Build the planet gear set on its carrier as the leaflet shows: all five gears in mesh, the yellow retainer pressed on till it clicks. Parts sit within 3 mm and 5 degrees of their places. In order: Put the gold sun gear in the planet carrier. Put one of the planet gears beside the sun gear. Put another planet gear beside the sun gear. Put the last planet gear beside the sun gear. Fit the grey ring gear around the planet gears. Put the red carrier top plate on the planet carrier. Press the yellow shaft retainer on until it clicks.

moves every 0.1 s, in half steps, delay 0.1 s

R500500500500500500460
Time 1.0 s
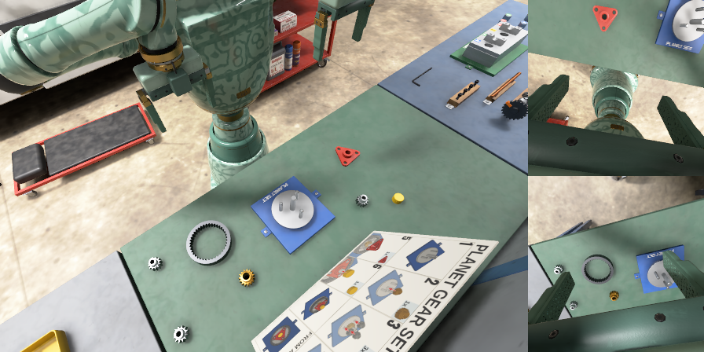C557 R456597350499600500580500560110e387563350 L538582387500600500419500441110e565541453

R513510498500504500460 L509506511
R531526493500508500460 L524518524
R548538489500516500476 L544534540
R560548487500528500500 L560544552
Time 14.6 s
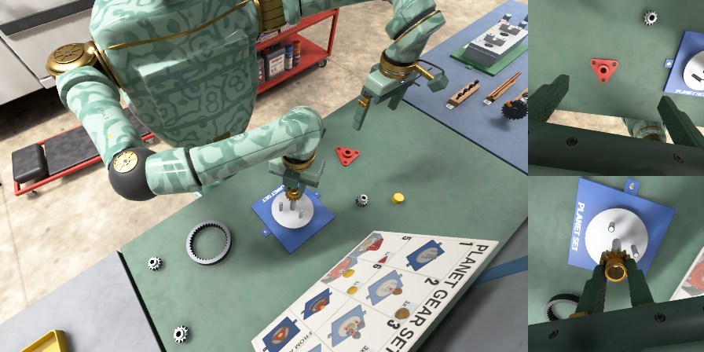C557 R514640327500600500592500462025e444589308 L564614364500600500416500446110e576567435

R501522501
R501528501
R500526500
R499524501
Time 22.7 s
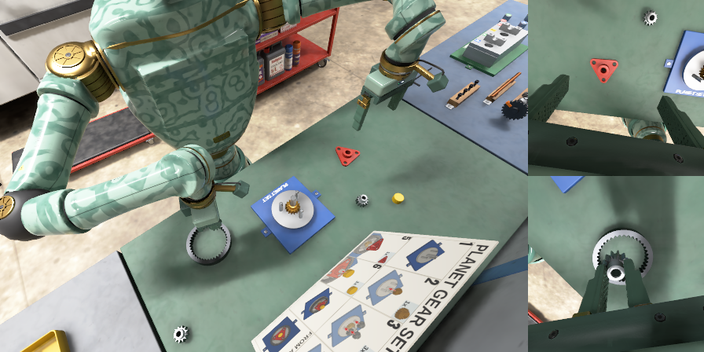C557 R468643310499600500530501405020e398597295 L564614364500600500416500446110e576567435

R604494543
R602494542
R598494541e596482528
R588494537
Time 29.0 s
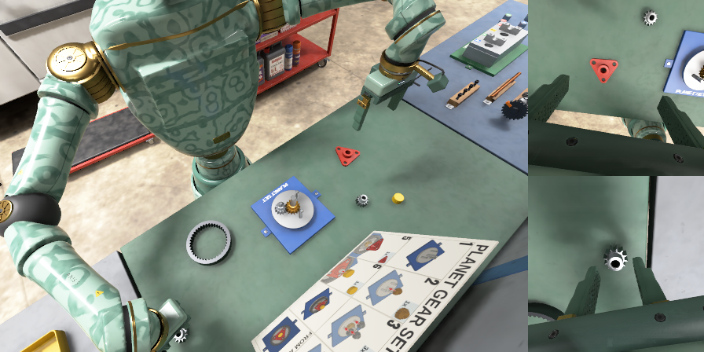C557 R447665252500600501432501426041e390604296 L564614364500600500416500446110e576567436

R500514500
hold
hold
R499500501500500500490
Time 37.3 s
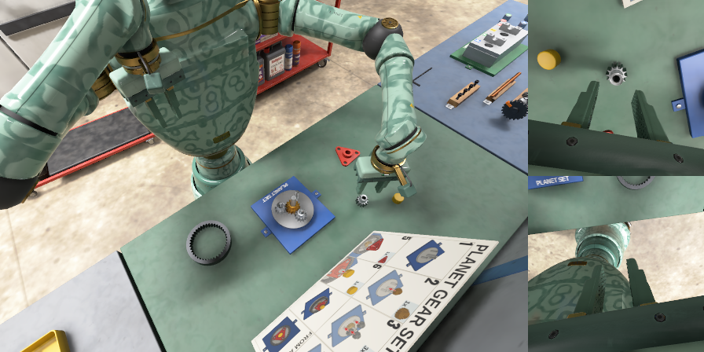C557 R446595348501600499428500431027e406568295 L565654334500600500400500495041e571590406

hold
hold
R499500501
hold
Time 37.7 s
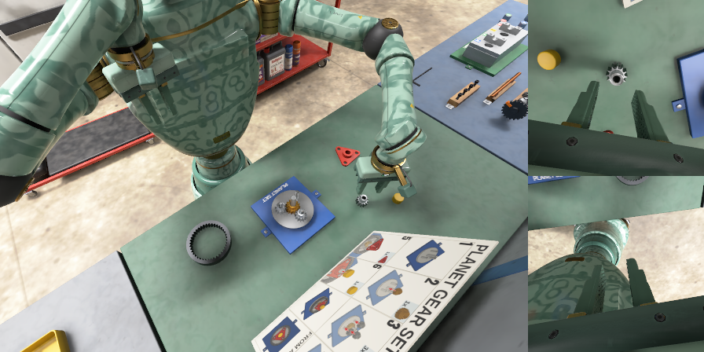C557 R445594348500600500428500430027e405567295 L565654334500600500400500495041e571590406

hold
L500516500
L500532500
L499542499
L499544499
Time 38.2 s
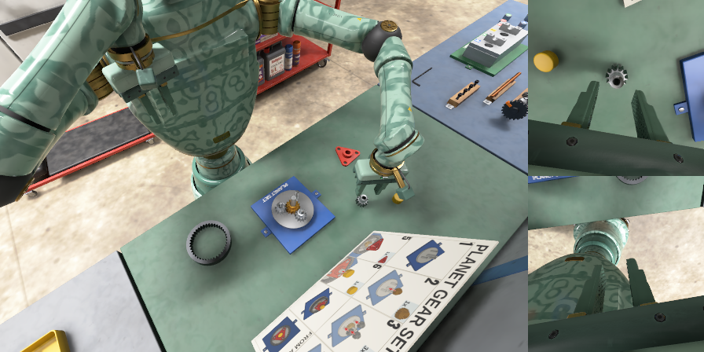C557 R445594348500600500428500430027e405567295 L565657334500600500400500495041e571591406

L499538501
L499526501
L500512500
hold
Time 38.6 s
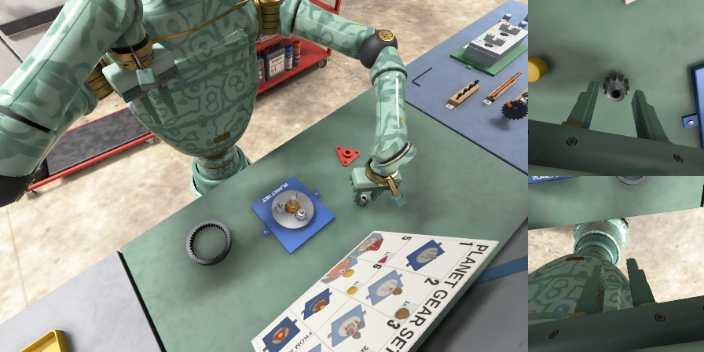C557 R445594348500600500428500430027e405567295 L565665334500600500400500495041e570596405

hold
L499498501500500500490
hold
L500500500
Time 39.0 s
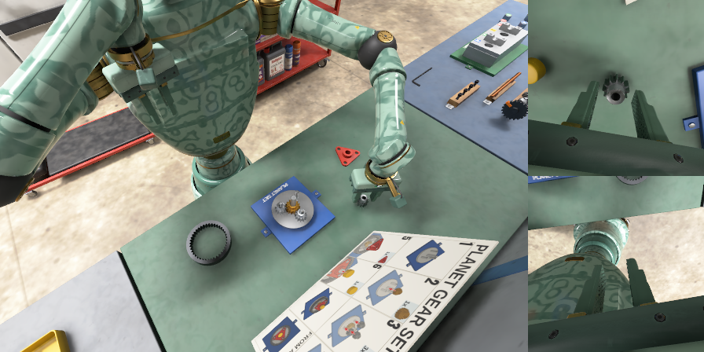C557 R445594348500600500428500430027e405567295 L565666334500600500400500495037e570596405

hold
hold
L499500501500502500468
hold
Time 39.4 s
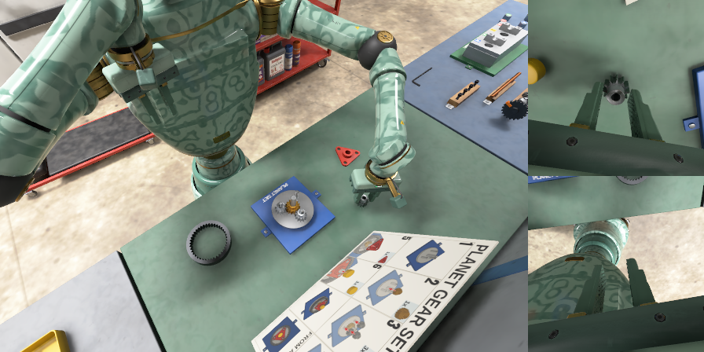C557 R445594348500600500428500430027e405567295 L565666334500600500400500495020e570596405

hold
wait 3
L500474500
L499448501
L489422501499504501500
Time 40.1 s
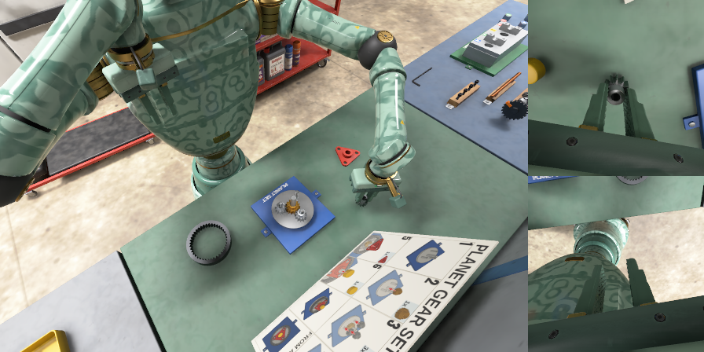C557 R445594348500600500428500430027e405567295 L565665334500600500400500496020e570595405

L472412501500508500500
L446420500500512500500
L421440501501516501500
L404462502501518501500
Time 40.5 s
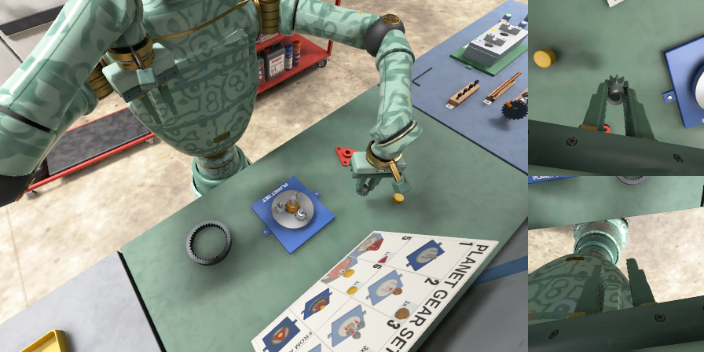C557 R445594348500600500428500430027e405567295 L559648334501600499400501501020e571587406

L398476502501518501500
L395486502500518500500
L394492503500518500500
L402494503499518501500
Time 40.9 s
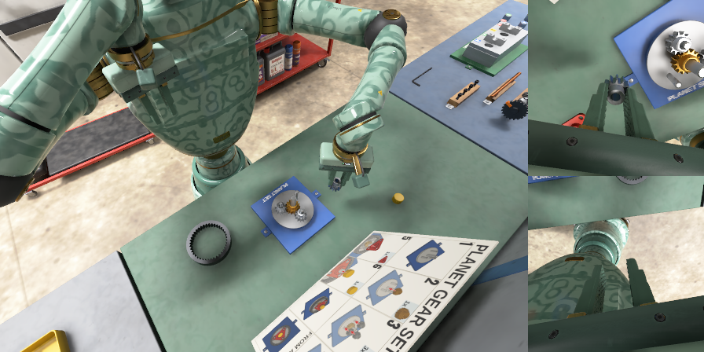C557 R445594348500600500428500430027e405567295 L536642335501600500401501516020e568582398

L414494503500514503500
L435494503501508501500
L455496502500504500500
L477498501
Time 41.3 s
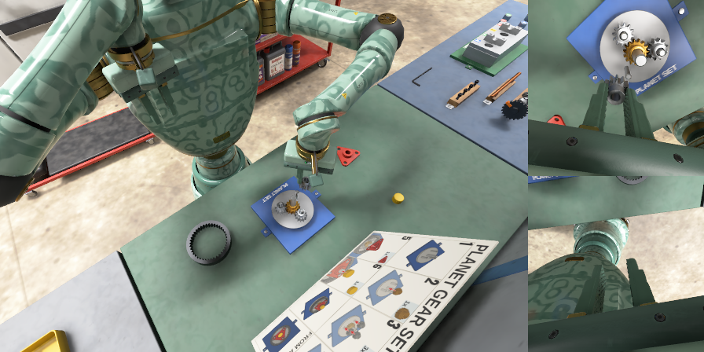C557 R445594348500600500428500430027e405567295 L519641335500600500403500525020e564581392

L493498502
L499498501
hold
L500502500
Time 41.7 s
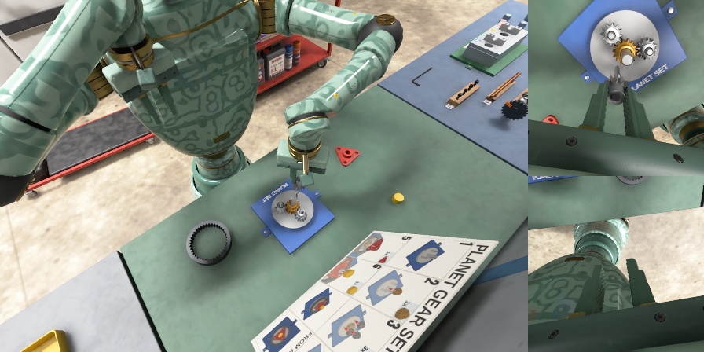C557 R445594348500600500428500430027e405567295 L518641335500600500403500525020e563581392

L497516497
L496530496500502500500
L497532497
L497528500
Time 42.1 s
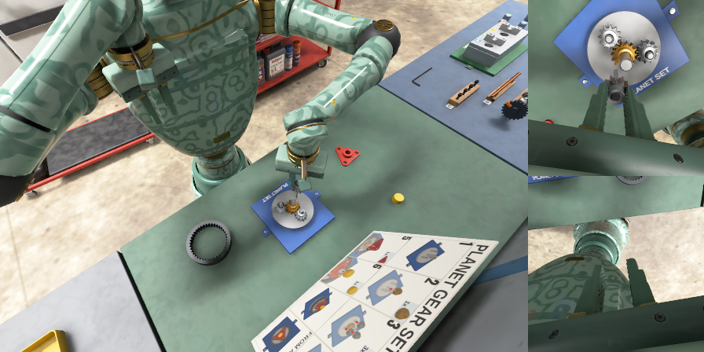C557 R445594348500600500428500430027e405567295 L517646335500600500403500526020e563583391

L499526501
L499524501
L499524501
L500522500
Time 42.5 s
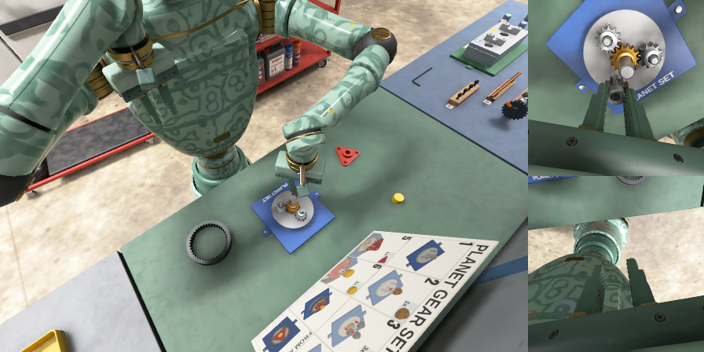C557 R445594348500600500428500430027e405567295 L517651335500600500403500526020e562587391

L500522500
L497522500
L499524499
L499522499
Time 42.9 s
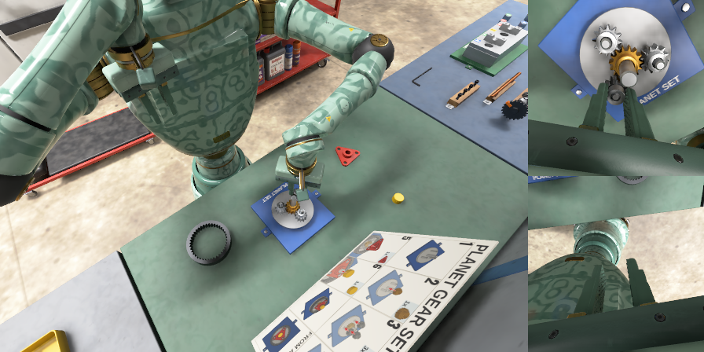C557 R445594348500600500428500430027e405567295 L517657335500600500403500526020e562591391

L499514499
L499504499500500500510
L499500499500500500507
hold
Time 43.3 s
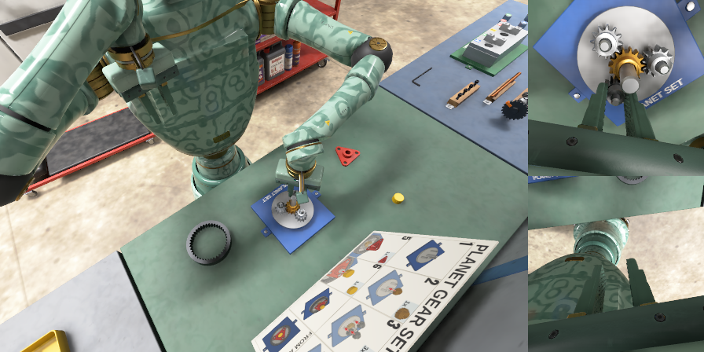C557 R445594348500600500428500431027e405567295 L517659335500600500403500526027e562592391

hold
L500498503
hold
hold
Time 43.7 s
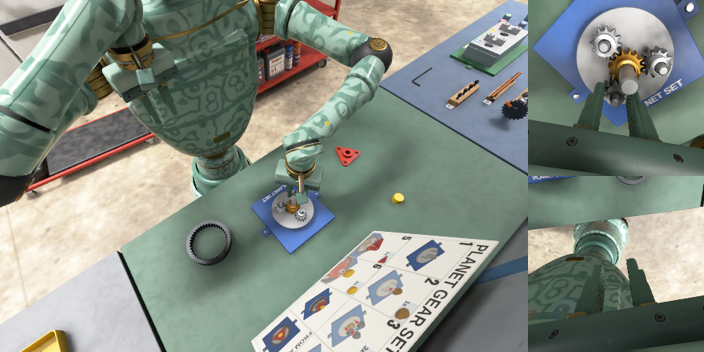C557 R445594348500600500428500431027e405567295 L517659335500600500403500526027e562592391

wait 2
L500470500
L497440497500498500506
L483418489500494500500
L462414479500488500500
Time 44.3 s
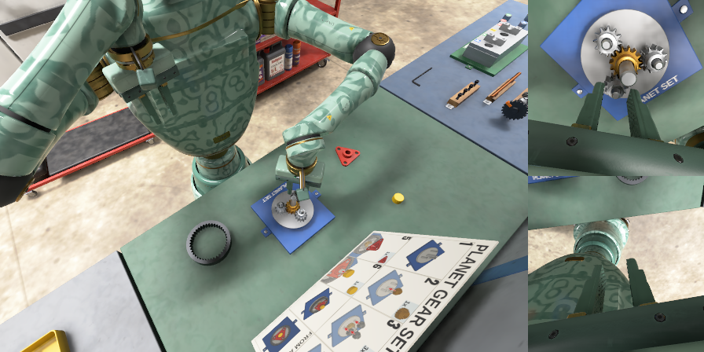C557 R445594348500600500428500430027e405567295 L516651334500600500403500524033e562585389

L435444465500482500500
L414486452500478500500
L404516445500478500500
L404528445500478500500
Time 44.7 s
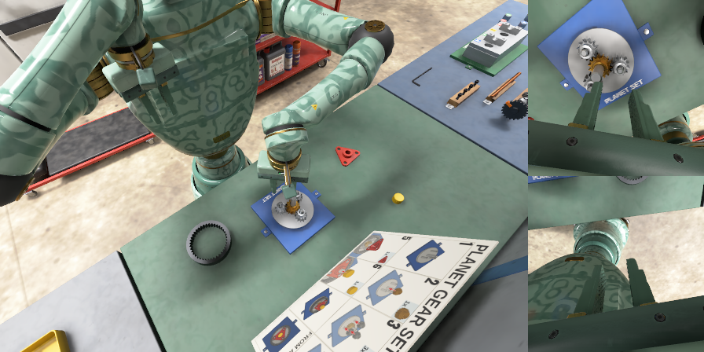C557 R445594348500600500428500430027e405567295 L504641327500600500401500513033e553579380

L404534448499478501500
L404536448499478501500
L410534450497478500500
L419532453497482500500
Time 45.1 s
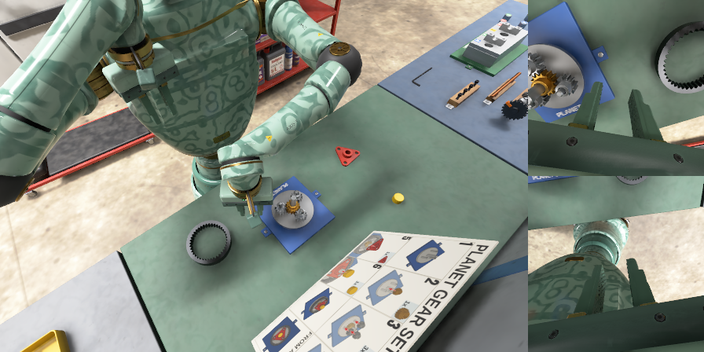C557 R445594348500600500428500430027e405567295 L484648316500600501400500497033e534582367

L436526463497488500500
L456518477
L480510490
hold
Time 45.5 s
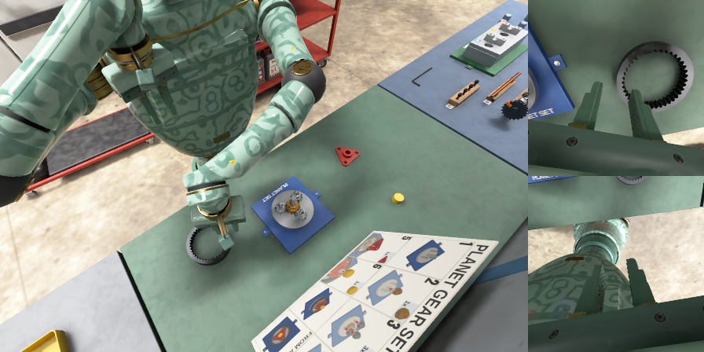C557 R444594348500600500428500430027e405567295 L470654308500600501401500487033e517587361

hold
hold
L499520499
L499542499
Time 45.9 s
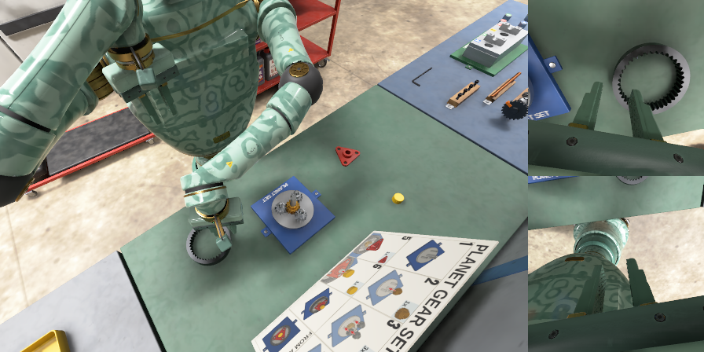C557 R445594348500600500428500430027e405567295 L469654307500600500401500488033e517587361

L499558499
L499560501
L499550501
L499536501
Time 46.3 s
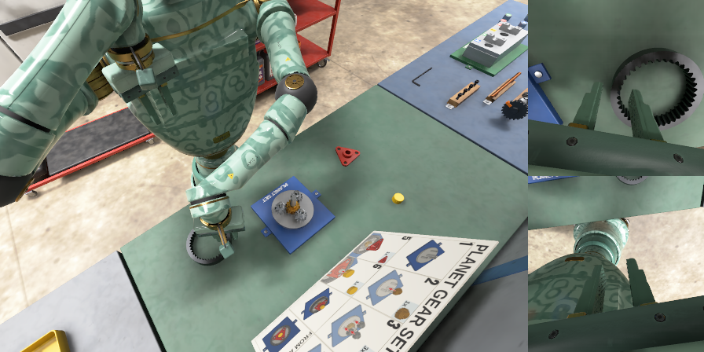C557 R445594348500600500428500431027e405567295 L469665307500600500401500487033e515594361

L500518500
hold
L501500501500500500500
L500498500500500500490
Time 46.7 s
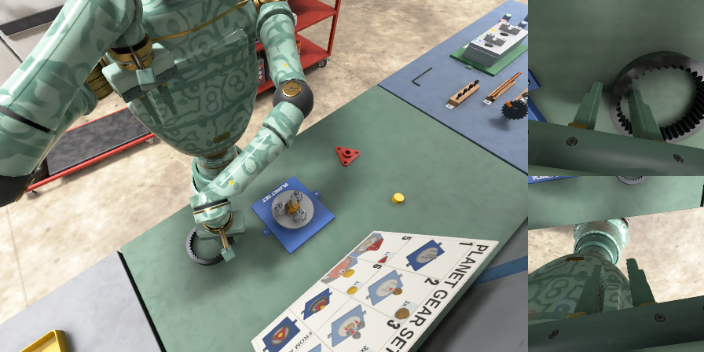C557 R445594348500600500428500430027e405567295 L469670307500600500401500488033e514598361

L500500500
hold
hold
L500498500500500500477
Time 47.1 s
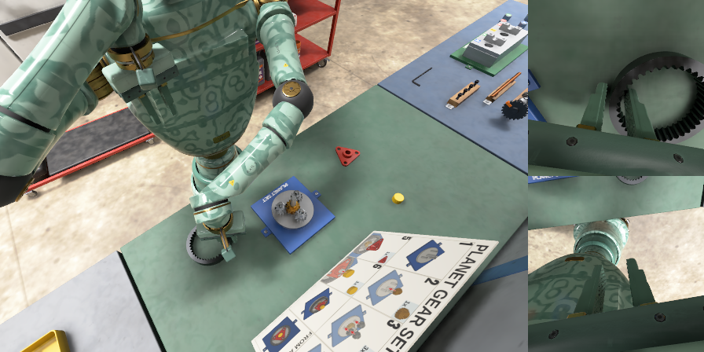C557 R445594348500600500428500430027e405567295 L469670307500600500401500488023e513598361

hold
L501500501
hold
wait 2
L500472500
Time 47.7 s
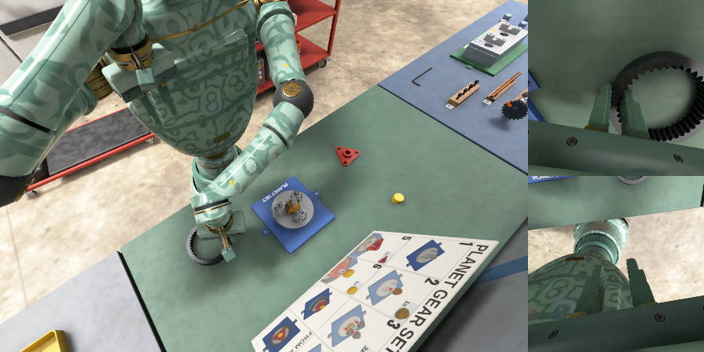C557 R444594348500600500428500430027e405567295 L469670307500600500401500488013e514598362

L501444501
L509414505
L526398510500502503500
L550406519
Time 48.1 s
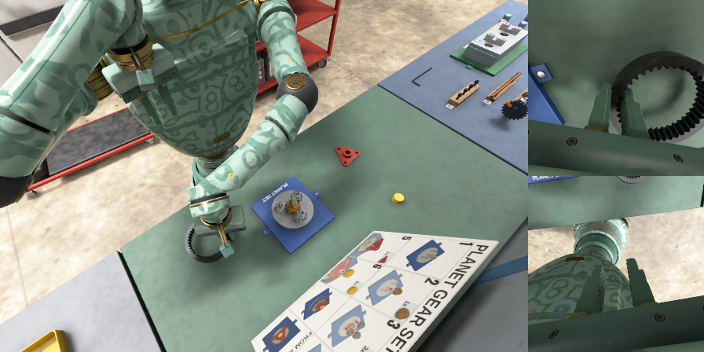C557 R444594348500600500428500430027e405567295 L470661307501600500401501488013e516592361

L573428526500502503500
L589448533
L597460537501502501500
L598472538501502501500
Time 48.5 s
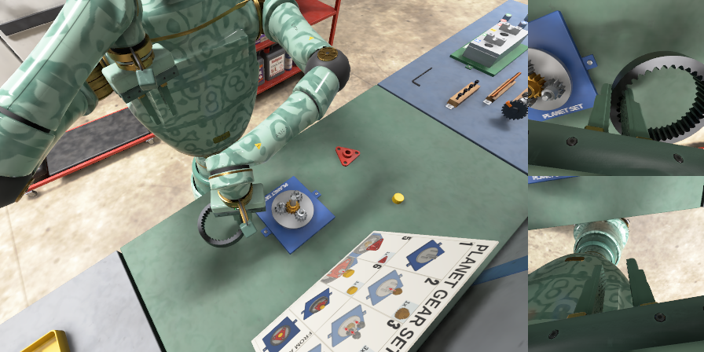C557 R445594348500600500428500430027e405567295 L487645313501600500401501490013e537580369

L601480538
L602486539500502503500
L601492538500504503500
L597498537
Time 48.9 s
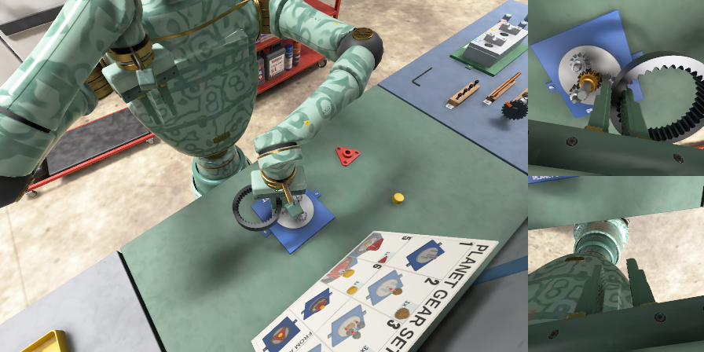C557 R445594348500600500428500430027e405567295 L509642321500600500400500492013e554579381

L585504534500502500500
L563506525
L540506518
L519502509
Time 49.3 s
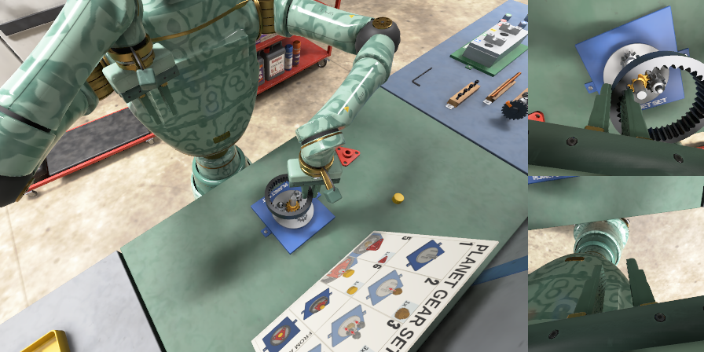C557 R445594348500600500428500430027e405567295 L524644327501600500400501493013e561581389

L506496503
hold
L499494501500500503500
hold
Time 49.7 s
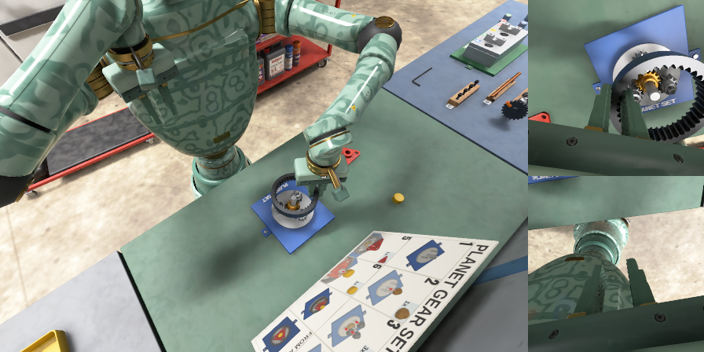C557 R445594348500600500428500430027e405567295 L527644328501600500400501493013e563581391

L499498501
L497516500
L496532502
L494538503500502503500
L497532503
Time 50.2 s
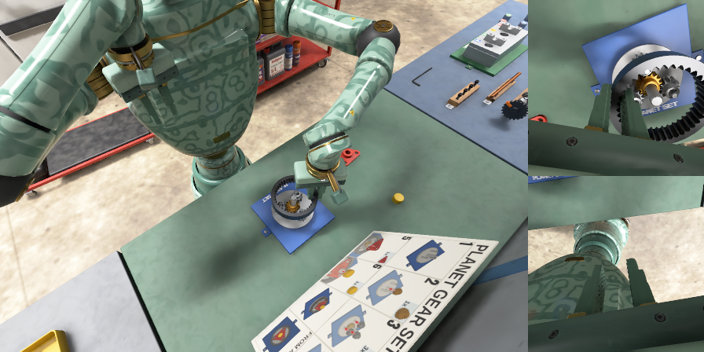C557 R445594348500600500428500430027e405567295 L527648328501600500400501493013e562584390

L499526501
L499520501
L497518500
L499518501
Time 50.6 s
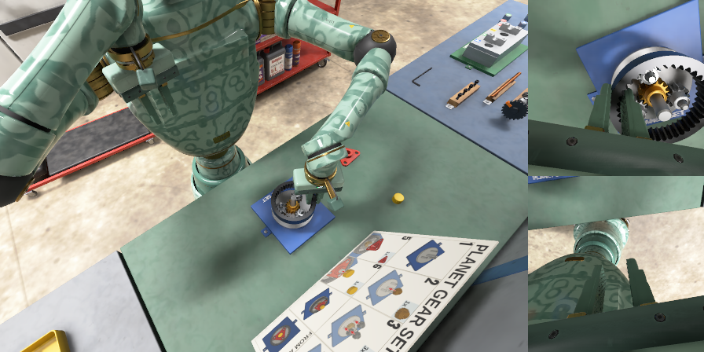C557 R445594348500600500428500430027e405567295 L527656328501600500400501494013e562589390

L499518501
L497518503
L497518503
L499516501
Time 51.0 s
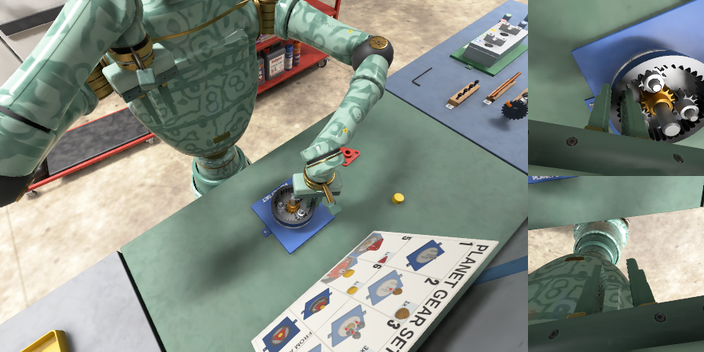C557 R445594348500600500428500430027e405567295 L527660328501600500400501494013e562591390

L499508501
hold
hold
L500496500500500503500
hold
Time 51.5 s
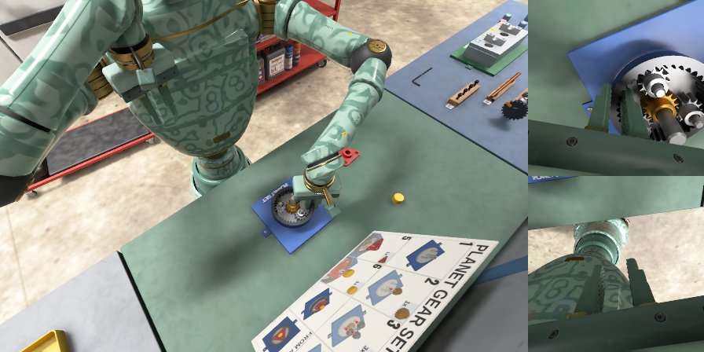C557 R445594348500600500428500430027e405567295 L527663328499600500400499494013e561593390

hold
hold
hold
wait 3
L499496501499500501510
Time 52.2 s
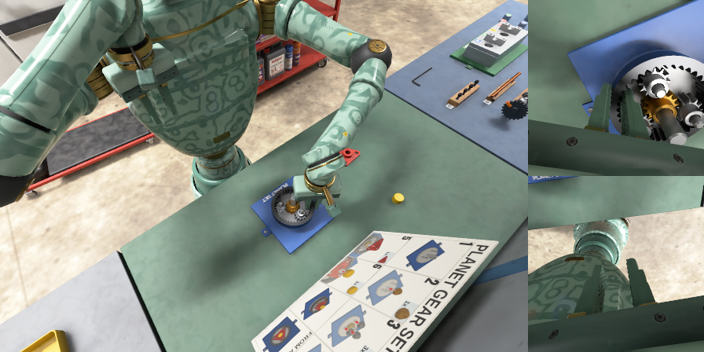C557 R445594348500600500428500430027e405567295 L527663328499600500400499494013e562593390

L499498501500500500507
hold
L500486500501500499500
L499462501500500497532
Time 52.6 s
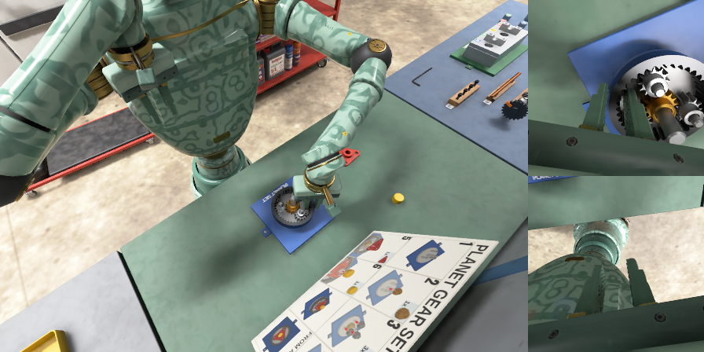C557 R445594348500600500428500430027e405567295 L527662328499600500400499494020e562592390

L503436508499502499500
L512418519500506500500
L529426543501512501500
L547454567501516501500
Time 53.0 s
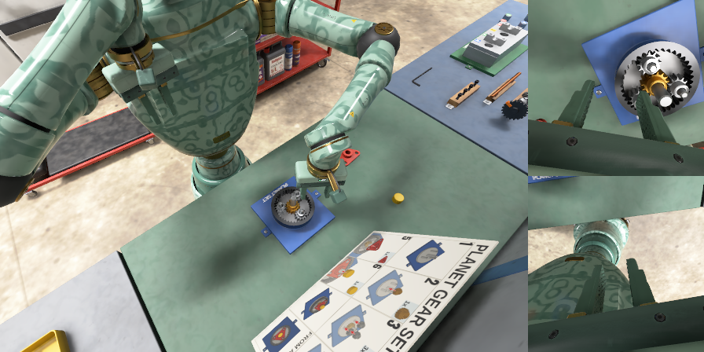C557 R444594348500600500428500430027e405567295 L530647332500600499400500499052e566583395

L558484582503520500500
L561506588501520499500
L561518588501520501500
L562522589501520501500
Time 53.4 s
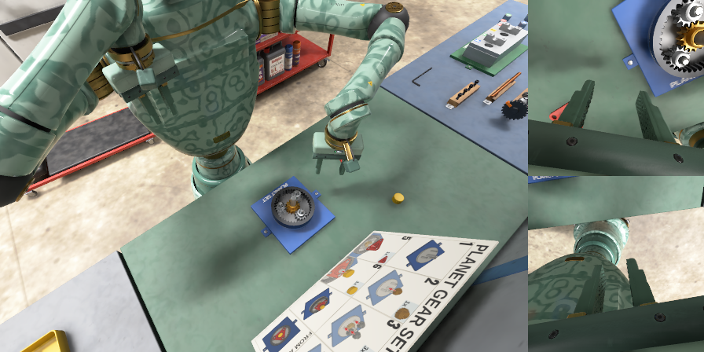C557 R445594348500600500428500430027e405567295 L541646348500600499401500511052e573583409

L562522589503518500500
L561524588503518500500
L558522582501518499500
L552520577501516499500
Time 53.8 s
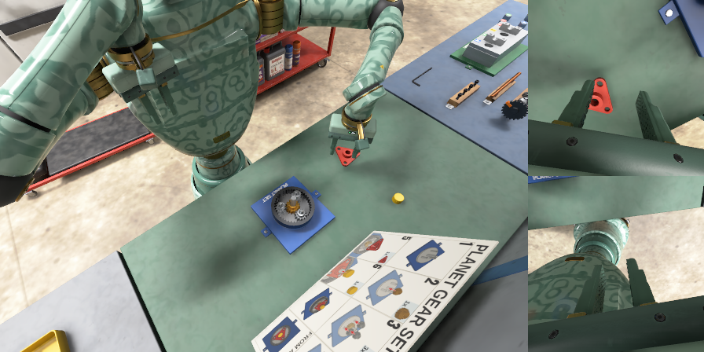C557 R445594348500600500428500430027e405567295 L554651366499600500403500525052e578586431

L543516563501512499500
L530510544
L517506526
hold
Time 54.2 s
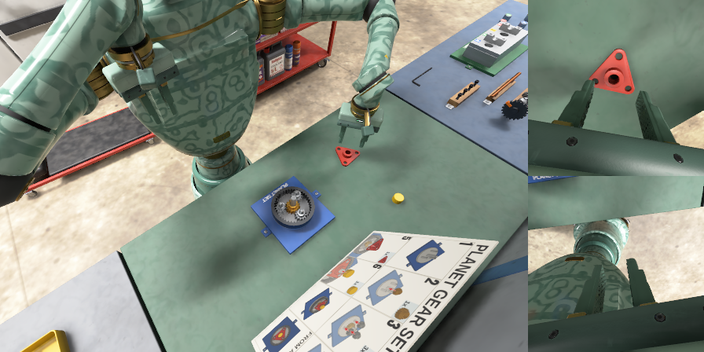C557 R445594348500600500428500431027e405567295 L562654377500600500405500532052e577587447

L501500501
hold
hold
L500510500
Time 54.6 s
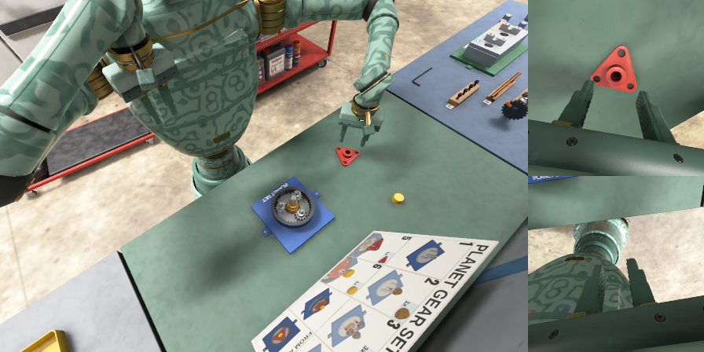C557 R445594348500600500428500430027e405567295 L562654378500600500405500531052e577587448

L500530500
L499548499
L499556499
L500550500500500500500
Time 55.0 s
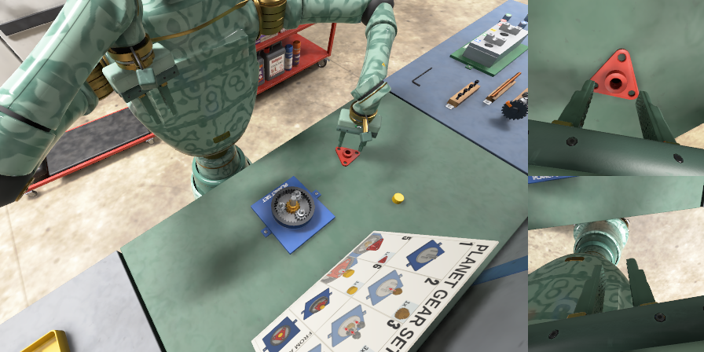C557 R445594348500600500428500430027e405567295 L562663378500600500405500531052e577591447

L500538500
L500522500
hold
hold
